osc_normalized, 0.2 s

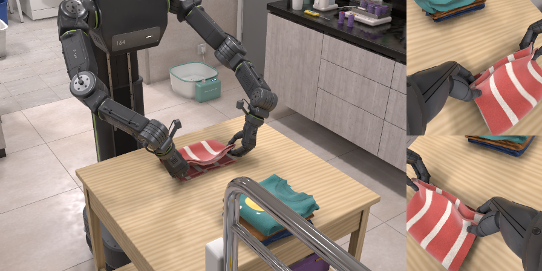R 578 -88 861, -61 46 -65, 78 20 -59, 5, tips 11 29 105, 18 46 106, 3 47 105, -10 43 101, -23 46 92. L 584 96 864, -61 -46 -65, -78 20 59, 5, tips 13 -30 105, 18 -48 106, 4 -47 105, -11 -46 102, -24 -48 93. Base. Camera 1777 -793 1776, -72 47 -50, 55 83 -1

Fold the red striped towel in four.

[-0.016, -0.006, 0.011, 0.000, 0.000, 0.000, 0.75, 0.005, -0.017, -0.004, 0.002, 0.027, -0.005, -0.003, 0.024, -0.003, -0.001, 0.027, 0.003, 0.001, 0.026, 0.000, -0.013, 0.003, 0.013, 0.000, 0.000, 0.000, 0.74, -0.001, 0.017, 0.003, 0.001, -0.017, -0.003, 0.000, -0.024, 0.002, 0.000, -0.018, 0.000, 0.004, -0.011, -0.003, 0.000, 0.000, 0.000]
